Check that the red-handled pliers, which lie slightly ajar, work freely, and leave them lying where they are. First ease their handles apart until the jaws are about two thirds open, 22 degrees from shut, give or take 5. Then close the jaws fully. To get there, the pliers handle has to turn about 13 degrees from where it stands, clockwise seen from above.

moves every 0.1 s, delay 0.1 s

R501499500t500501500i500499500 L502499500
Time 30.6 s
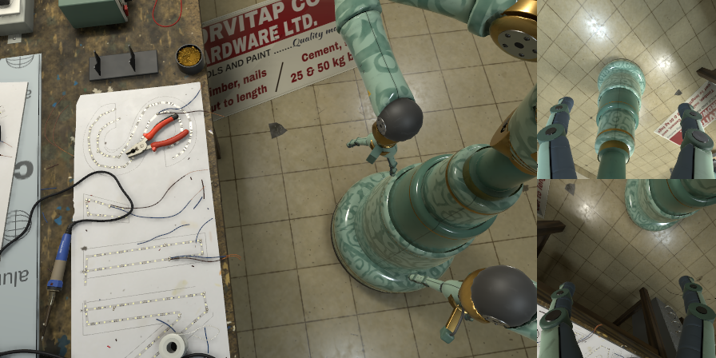C573 R552680317500600500580500440083t500451596i500549597e537624377 L569660252500600500420500560083t500550596i500451597e628623230

R501499500500511500500t500509500i500488500
R502499501500529500500t500512500
R502500501500544500500t500511500i500489500
R501499501500552501500t500508499i500490499
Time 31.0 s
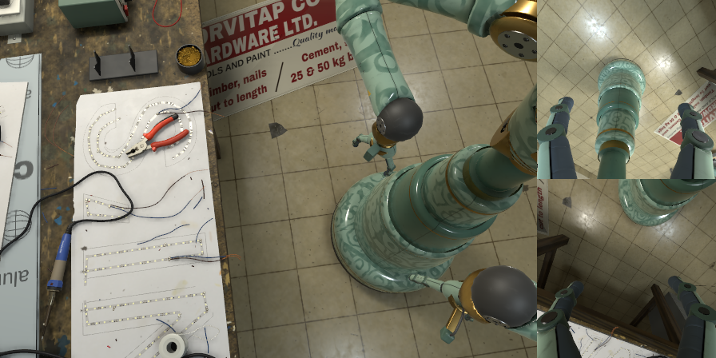C573 R552680317500600500554500416065t500461597i500537597e538625377 L569659252500600500420500560083t500550596i500451597e628623230

R501499500500555501500t500507500i500489500e513519505
R501499500500556500500t500506500i500489500
R501499500500555500500t500506500i500488500
R501499501500553500500t500506500i500488500
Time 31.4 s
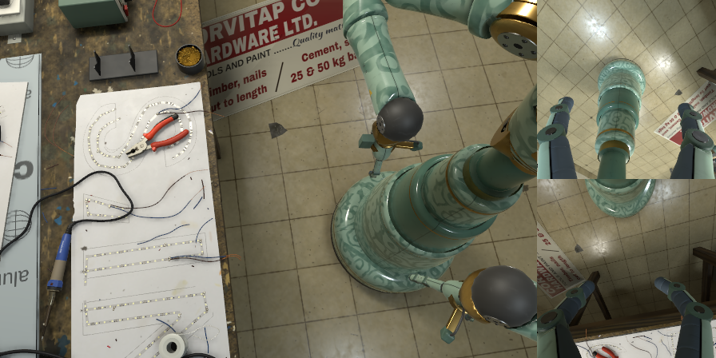C573 R552680317500600500476500403046t500469597i500526597e544633379 L569659252500600500420500560083t500550596i500451597e628623230

R496497503499544499500t500507500i500488500e516516505
R488492506498531497500t500507500i500488500e512504509
R478487510497522497500t500509500e509495513 L501499501
R471483513497519497500t500512500i500494500
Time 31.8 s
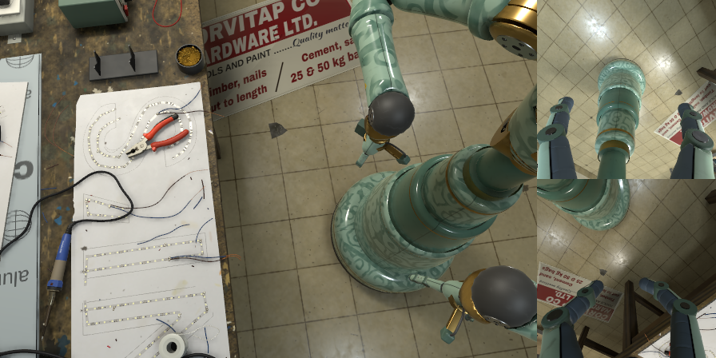C573 R546677319503600497432500427024t500478597i500513597e550636383 L569659252500600500420500560083t500550596i500451597e628623230

R467482515496519497500t500512500i500496500
R464480516496519497500t500505499i500492498
R463479516496519497500t500513494i500478488
R462479516495519498500t500506498i500492497
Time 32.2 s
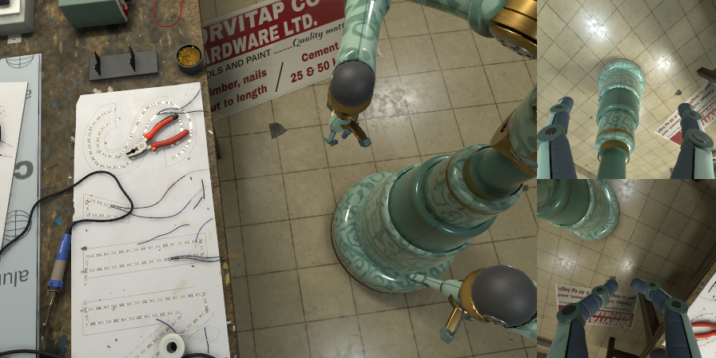C573 R531669325506599490414500449003t500489595i500503595e554635387 L569659252500600500420500560083t500550596i500451597e628623230

R462479516495519498500t500515493i500483489
R463479516496519499500t500500502i500509504
R463479516496519499500t500499502e491487501
R463479517495519499500e489484501
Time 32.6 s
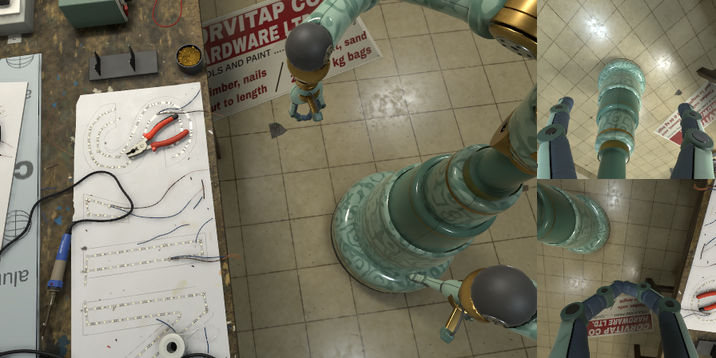C573 R514661332505598482403500475000t500492596i500504595e552634387 L569659252500600500420500560083t500550596i500451597e628623230

R463479516495519500500
R464479516495519500500
R464478516495519500500
R464479516495519501500
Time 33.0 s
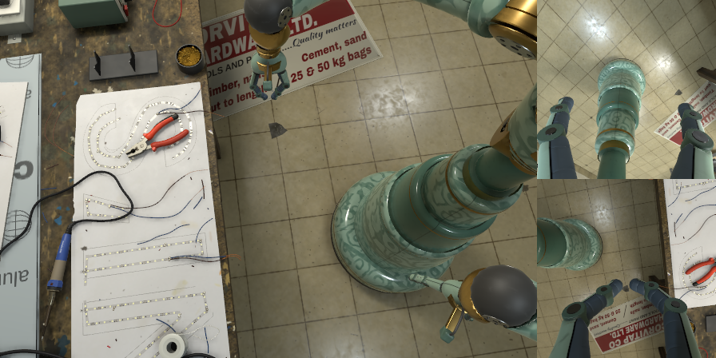C573 R498652338499596473400500503005t500491596i500508597e548630385 L569659252500600500420500560083t500550596i500451597e628623230

R464479516495519501500
R463479516495519501500
R463479516496519502500
R464479516496519502500
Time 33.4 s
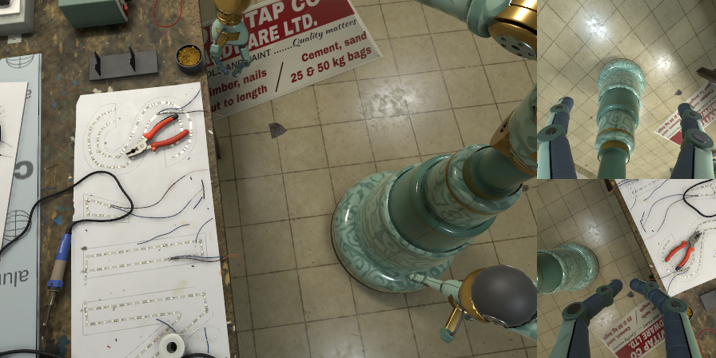C573 R481644345490594468405500531005t500491596i500508597e541623382 L569659252500600500420500560083t500550596i500451597e628623230

R464479516495519503500
R464479516496519503500
R466480515496519503500
R469481514496519503500
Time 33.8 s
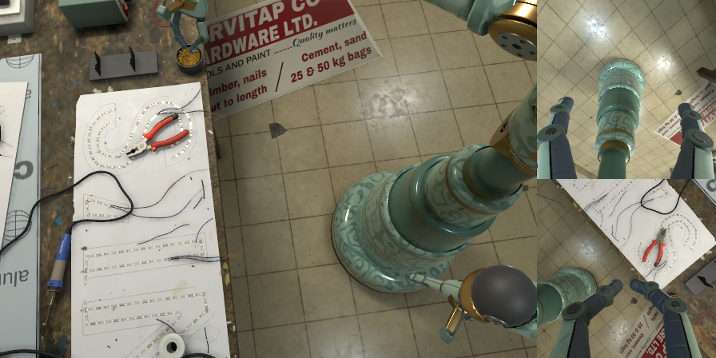C573 R465635351477591466417500556005t500491596i500508597e535613378 L569659252500600500420500560083t500550596i500451597e628623230

R472482513496519504500
R475484512496519504500
R481487510497518504500
R486490507498517504500
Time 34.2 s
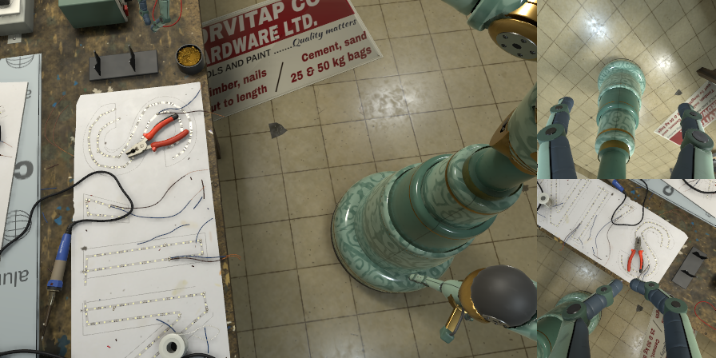C573 R453629356464588469436500577005t500491596i500508597e531601373 L569659252500600500420500560083t500550596i500451597e628623230

R493493504498512503500
hold
hold
R503499500500500500500
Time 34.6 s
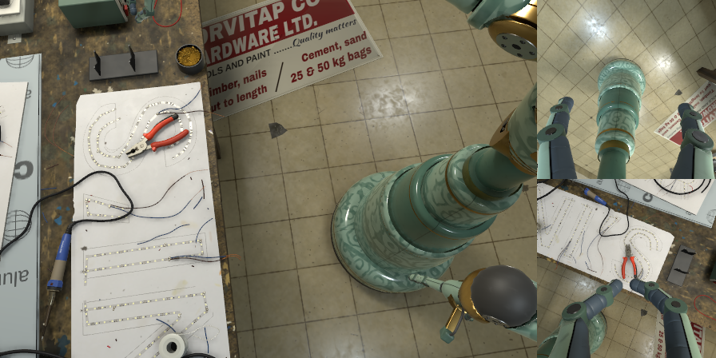C573 R450627357458587472444500583005t500491596i500508597e531600372 L569659252500600500420500560083t500550596i500451597e628623230

hold
hold
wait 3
R504502500 L502502500
R504505500e499506499 L502505500e499504500
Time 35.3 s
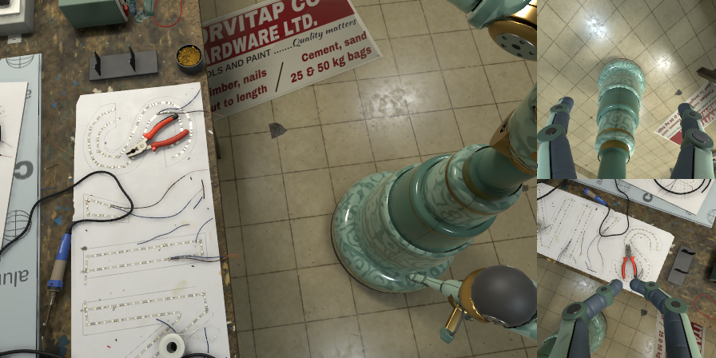C573 R450627357459587472444500583005t500491596i500508597e531600372 L569660252500600500420500560083t500550596i500451597e628624230

R503508500e499510498 L501509500e498508499
R503512500e499513498 L501513500e498512499
R503515500e499516499 L501516500e498516499
R503519500e499520499 L502519500e498519499
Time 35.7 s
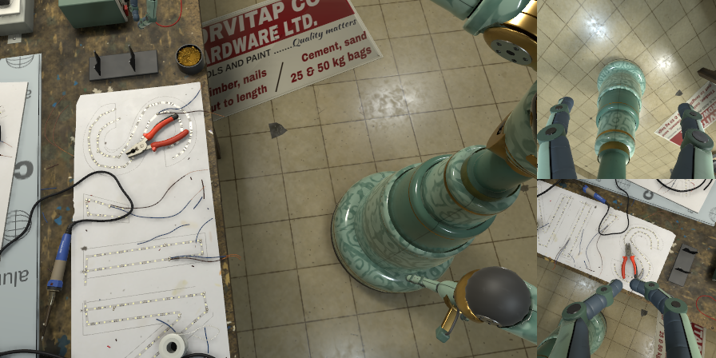C573 R450632357459587472444500583005t500491596i500508597e531605372 L569665252500600500420500560083t500550596i500451597e628628229

R503522500e499523499 L502523501e498522499
R504525500e499525500 L502526501e498523499
R504524501e499525500 L502524500e498523499
R503522500500500500500e499525499 L501522500e498522499
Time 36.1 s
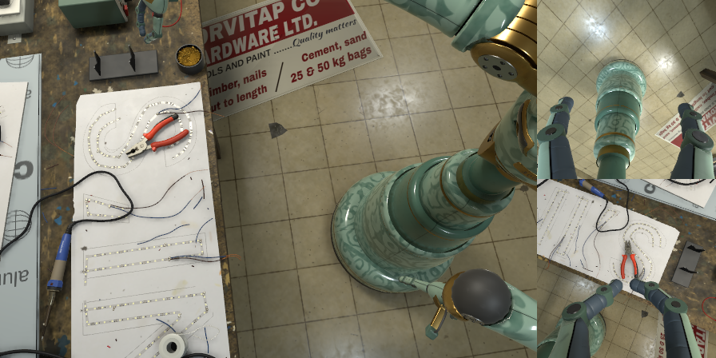C573 R450643357459587472444500583005t500491596i500508597e531616372 L569675252500600500420500560083t500550596i500451597e628638229

R503522500e499525499 L501522500e498522499
R504522500e499525499 L501522501e498522499
R504519500e499523499 L502520501e498521499
R503517501e499522499 L502518500e498520498
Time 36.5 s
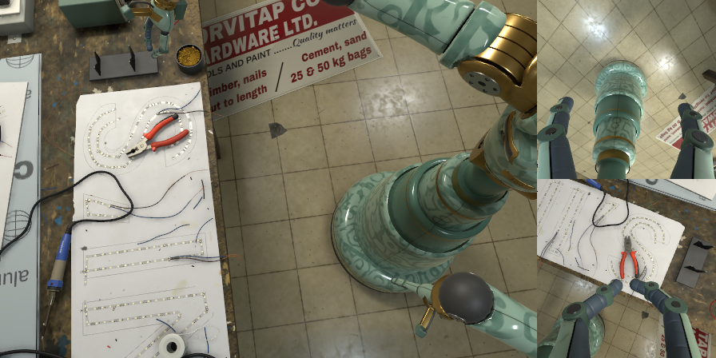C573 R450653357459587472444500583005t500491596i500508597e531627372 L569685252500600500420500560083t500550596i500451597e627647228

R503518500e499523498 L502519500e498521498
R503521500e499525498 L501521500e497522498
R503522500e499527498 L501522500e497523499
R503521500e499526498 L501521501e498522499
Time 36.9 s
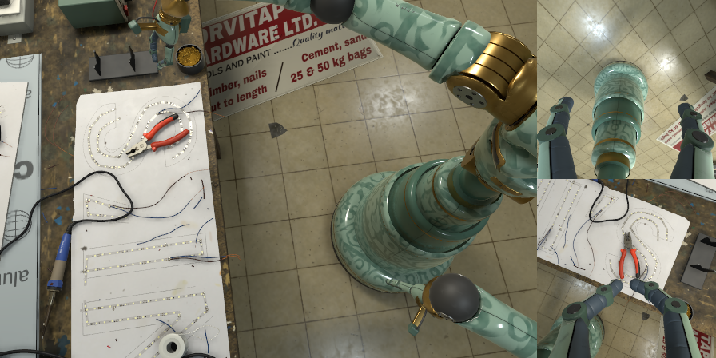C573 R450662357459587472444500583005t500491596i500508597e530638372 L569694252500600500420500560083t500550596i500451597e627657227

R503517500e499522498 L502518501e498520498
R504519501e499524498 L502519500e498521498
R504520500e499525498 L501520500e498521498
R503519500e498524498 L501520500e497521498
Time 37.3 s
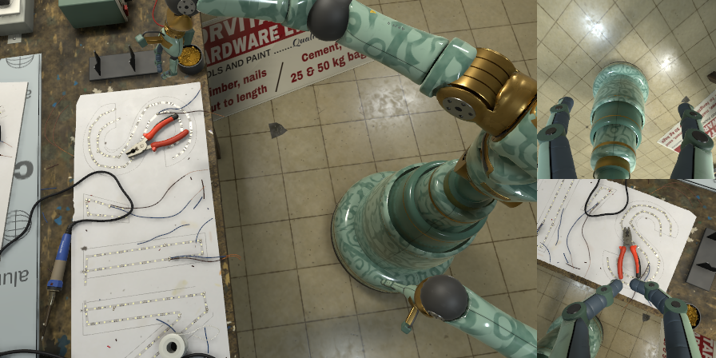C573 R450671357459587472444500583005t500491596i500508597e530649371 L569703252500600500420500560083t500550596i500451597e626666226

R503520500501500500500e498525497 L501521500e497522498
R503520500e498526497 L502521500e498522498
R503519500e498524497 L502519500e498521498
R503518500e498523497 L501518500e497520498
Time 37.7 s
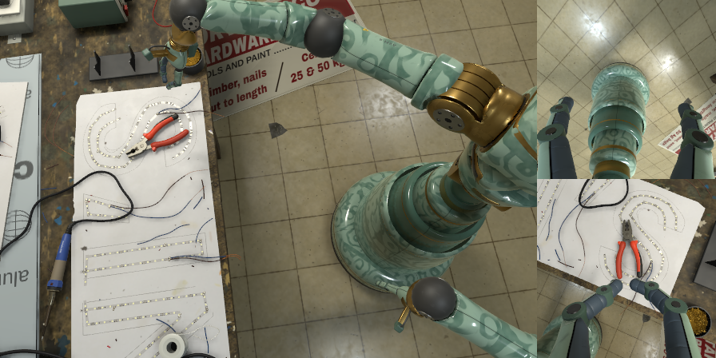C573 R450679357459587473444500583005t500491596i500508597e529660370 L569712252500600500420500560083t500550596i500451597e626675225

R503518500e498524497 L501518500e497520498
R502518500e498523497 L501518501e497521498
R502519500e498524497 L501519501e497522498
R503520501e498525497 L501520500e497522497
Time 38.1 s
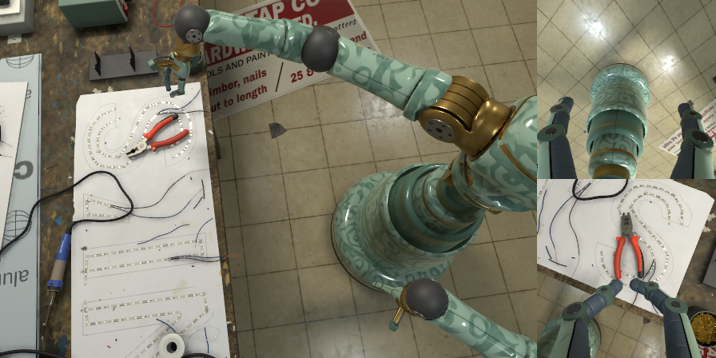C573 R450688357459587473444500583005t500491596i500508597e528670369 L569720252500600500420500560083t500550596i500451597e625684224

R503521501e498527497 L502521500e498523497
R503520500e498526496 L502521500e498523497
R502519500e498525496 L501520500e497522497
R502520500e498526496 L501521500e497523497
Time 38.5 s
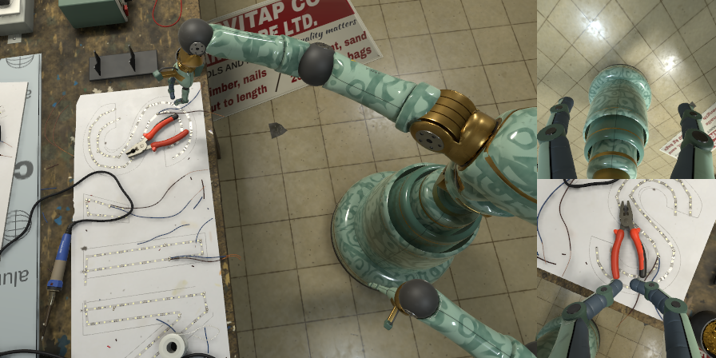C573 R450697357459587473444500583005t500491596i500508597e528682368 L569729252500600500420500560083t500550596i500451597e624693222

R503521500e498527496 L501521501e497523497
R503520500e498526496 L501520500e497522497
R502519501e497525496 L501520500e497522497
R502517501e497524495 L501518500e497522496
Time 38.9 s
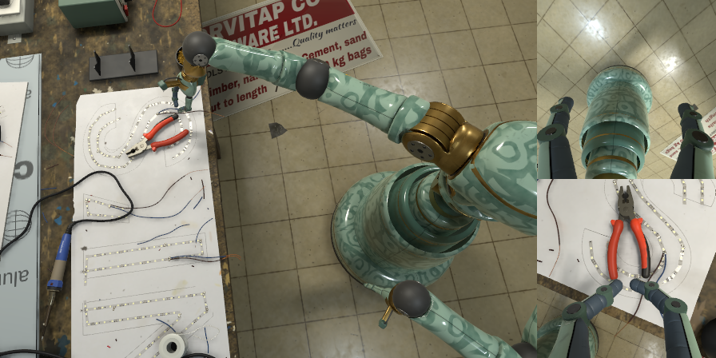C573 R450706357459587473444500583005t500491596i500508597e527693366 L569738252500600500420500560083t500550596i500451597e623703221

R502514500e497522496 L502515501e496521496
R502511500e497517496 L502511501e497516497
R503506501499500500500e498512497 L501506500e498509499
R503503501e498506497 L501502500
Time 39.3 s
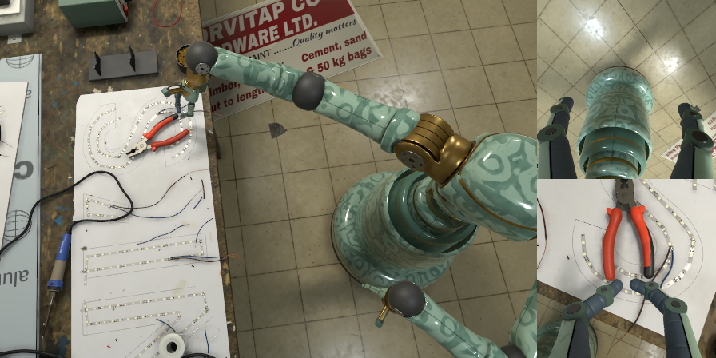C573 R450712357459587473444500583005t500491596i500508597e526701364 L569744252500600500420500560083t500550596i500451597e622710219

R502501500
hold
hold
hold
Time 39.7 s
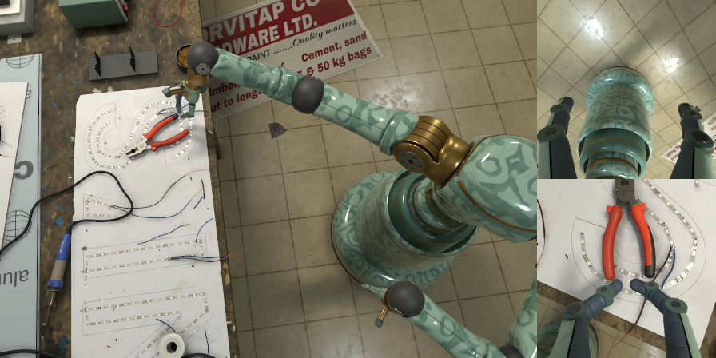C573 R450712357459587472444500583005t500491596i500508597e525701364 L569744252500600500420500560083t500550596i500451597e622710219

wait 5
R501500500
R495506497500501501500
R490512494500502501500
R492517495500503501500
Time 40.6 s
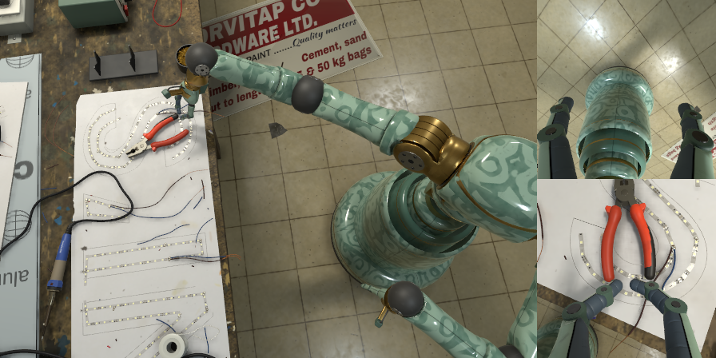C573 R448714356458587473445500584005t500491596i500508597e525700363 L569744252500600500420500560083t500550596i500451597e622710219

R496518497500503501500
R499517498500503500500
R501512500500502500500
R502506501
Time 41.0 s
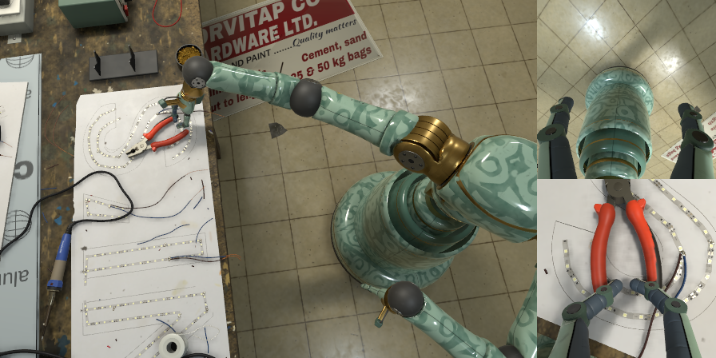C573 R446722355457587474449500586005t500491596i500508597e525704362 L569744252500600500420500560083t500550596i500451597e622710219

hold
hold
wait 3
R504498500
hold
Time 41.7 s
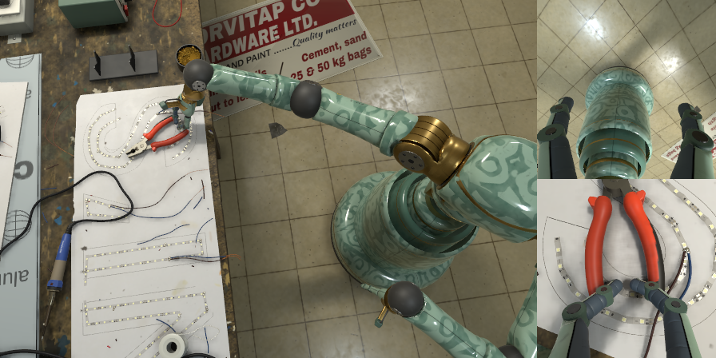C573 R446723355457586475449500586005t500491596i500508597e525704362 L569744252500600500420500560083t500550596i500451597e622710219

hold
hold
R504498497t500490500i500510500
R505498495t500484500i500516500
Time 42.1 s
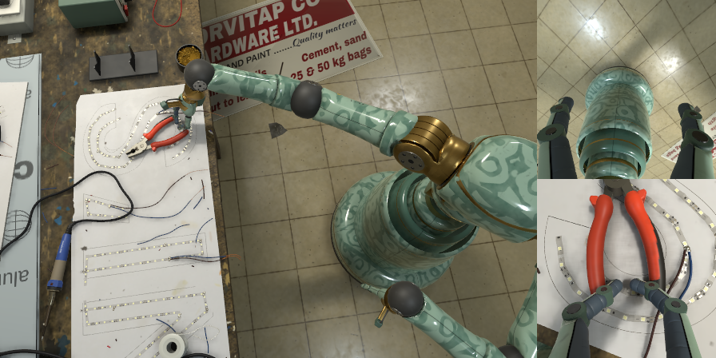C573 R447723355457586475449500586008t500490596i500509597e526705363 L569744252500600500420500560083t500550596i500451597e622710219

R505499495i500515500
R505499496t500489500
R504499497t500494500
Rt500496500
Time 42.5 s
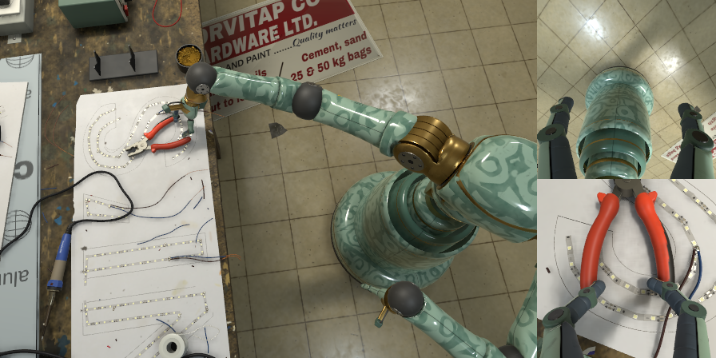C573 R448723353457586475449500586037t500475596i500523597e526707363 L569744252500600500420500560083t500550596i500451597e622710219

hold
Rt500499500
R502497500t500495500i500507500
R501486500500501501500t500484500i500519500
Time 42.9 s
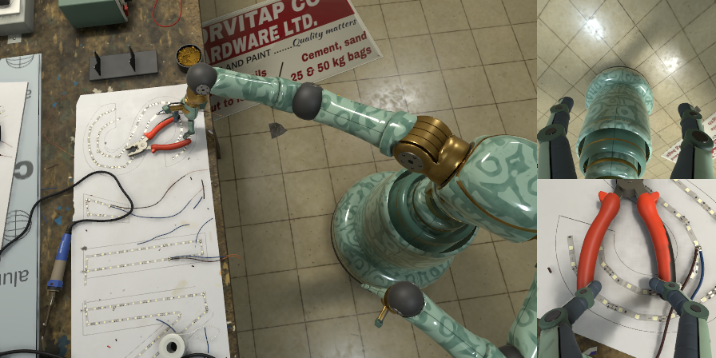C573 R448722353457586475449500586041t500473596i500525597e526707363 L569744252500600500420500560083t500550596i500451597e622710219

R499476498t500479500i500525500
R491480493499502502500t500483500
R484491491498503503500
R482503492497504504500t500496499
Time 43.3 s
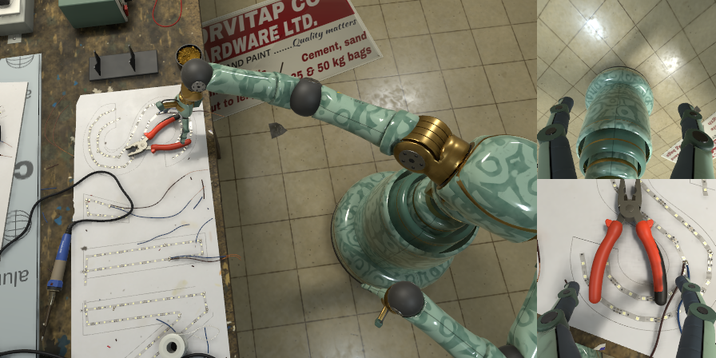C573 R443716350454585475451500587083t500452597i500549597e524699362 L569744252500600500420500560083t500550596i500451597e622710219

R485510493497504504500t500498500e494491492
R491514495499503503500e497499495
R497514498499503502500
R501513499
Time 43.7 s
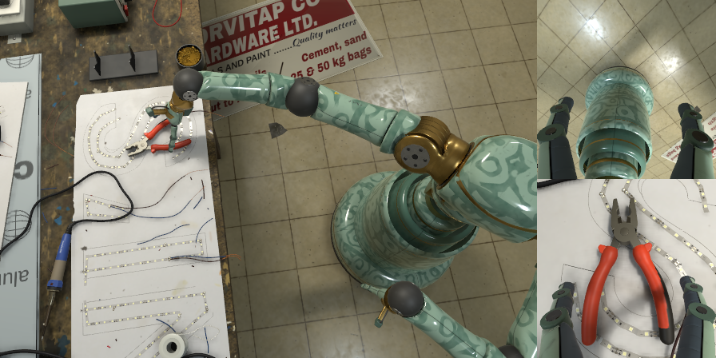C573 R438721348449582475456500590083t500450597i500550597e522697360 L569745252500600500420500560083t500550596i500451597e622710219

R503509500
hold
R503501500
hold
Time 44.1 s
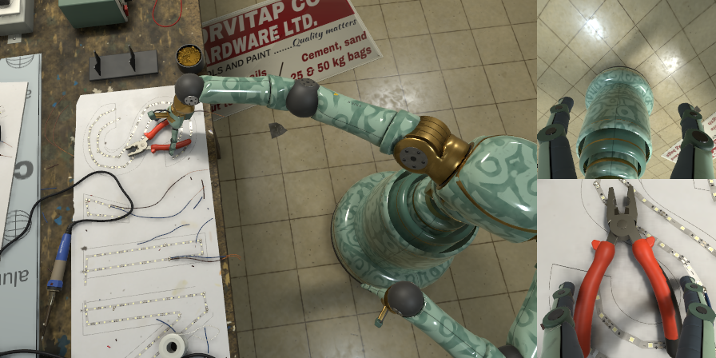C573 R438723348449582475456501590083t500450597i500550597e523698360 L569744252500600500420500560083t500550596i500451597e622710219

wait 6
R503499501t500509500i500488500
R503499502t500512500
R502498503i500489499
R501498503t500502500i500490499
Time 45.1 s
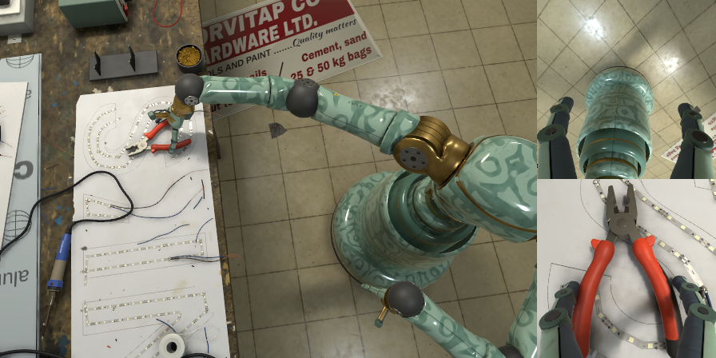C573 R438724348449582475456501590070t500459597i500539597e523698360 L569744252500600500420500560083t500550596i500451597e622710219

R501499503i500498501
R501499503t500503502i500492502
R501499503t500513500i500482499
Rt500515500i500481498
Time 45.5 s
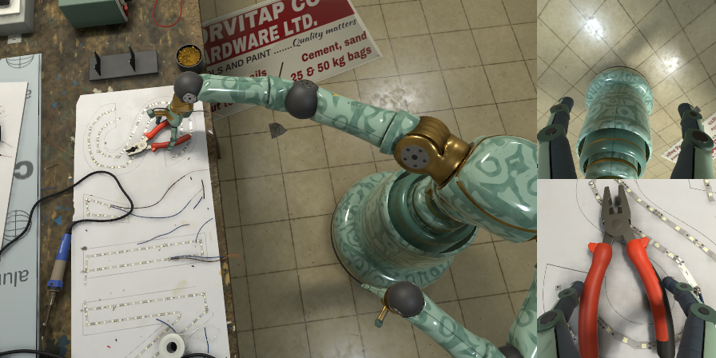C573 R437723350449582475456501590062t500460598i500533598e522698358 L569744252500600500420500560083t500550596i500451597e622710219

R502499501t500513499i500484497
Rt500514497i500485496
Rt500514498
Rt500512498i500487497
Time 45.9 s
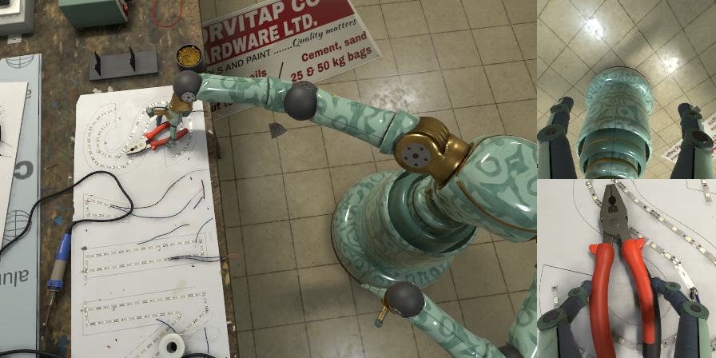C573 R437724350449582475456501590046t500468597i500525597e522698358 L569744252500600500420500560083t500550596i500451597e622710219

Rt500507500i500491499
R503497500t500502500i500496500
R503495500t500498500i500501500
R503487501t500496500i500502500
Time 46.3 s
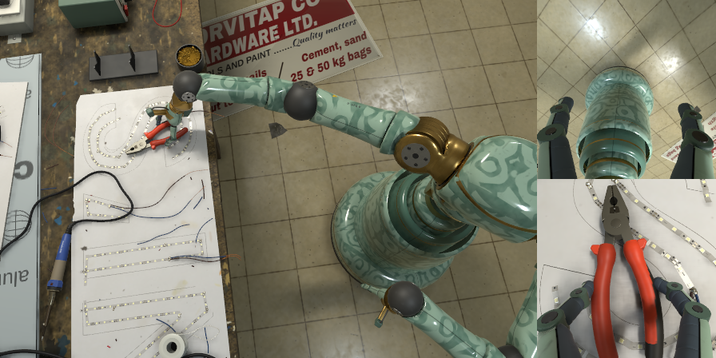C573 R437723350449582475456500590048t500468597i500527597e522698358 L569744252500600500420500560083t500550596i500451597e622710219

R503478501t500495500i500504500
R506469499t500486500i500519500
R510462498t500487501i500521500
R515458499t500490500
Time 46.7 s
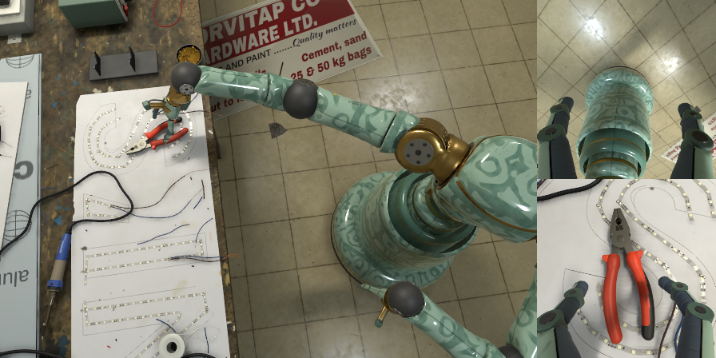C573 R438711350449582475456500590074t500456597i500541598e521694358 L569744252500600500420500560083t500550596i500451597e622710219

R517460499t500495499
R516468498
R513477498
R509488499
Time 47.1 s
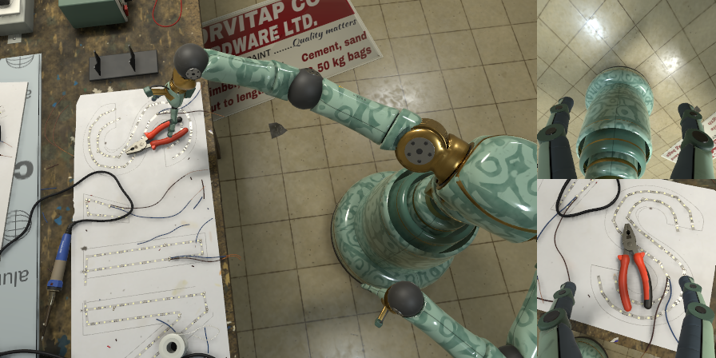C573 R444697349449582475456500590083t500451596i500549597e523689362 L569744252500600500420500560083t500550596i500451597e622710219

Re502496504
R503499500
hold
hold
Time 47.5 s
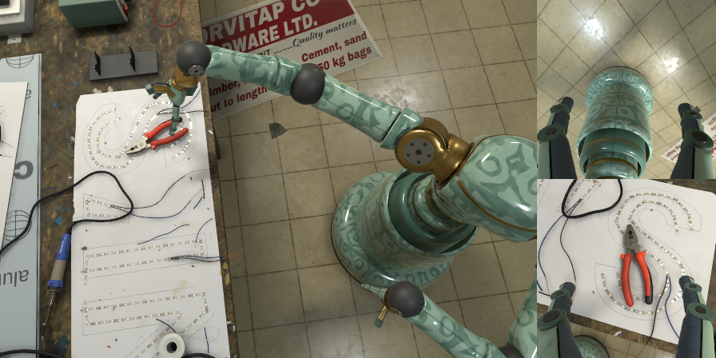C573 R444696349449582475456501590083t500451596i500549597e524688363 L569744252500600500420500560083t500550596i500451597e622710219

hold
hold
hold
hold
